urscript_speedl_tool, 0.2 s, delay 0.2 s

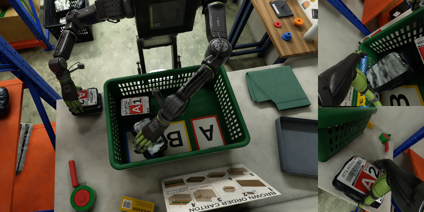R -428 1005 485, 11 99 3, 20 1 -98, 96, tips 17 -21 119, 21 114 120, 4 111 123, -13 110 120, -27 101 104. L -33 878 251, 7 100 -5, 84 -3 54, 96, tips 15 35 108, 21 -128 109, 4 -129 110, -12 -129 106, -30 -124 85. Base. Camera 1087, -1 91 41, 100 1 0

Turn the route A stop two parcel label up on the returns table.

speedl(in_tool([0.000, 0.000, 0.000, 0.00, 0.00, 0.00]), a=5) # right
rq_move(0) # right
set_thumb([-0.004, -0.047, -0.038]) # right
set_index([0.000, 0.057, -0.047]) # right
set_middle([0.000, 0.050, -0.042]) # right
set_ring([0.000, 0.061, -0.044]) # right
set_little([-0.010, 0.089, -0.079]) # right
speedl(in_tool([-0.001, -0.002, 0.001, 0.00, 0.00, 0.00]), a=5) # left
rq_move(0) # left
set_thumb([0.000, 0.000, 0.000]) # left
set_index([0.000, 0.000, 0.000]) # left
set_middle([0.000, 0.000, 0.000]) # left
set_ring([0.000, 0.000, 0.000]) # left
set_little([0.000, 0.000, 0.000]) # left
set_base([0.000, 0.000, 0.00])
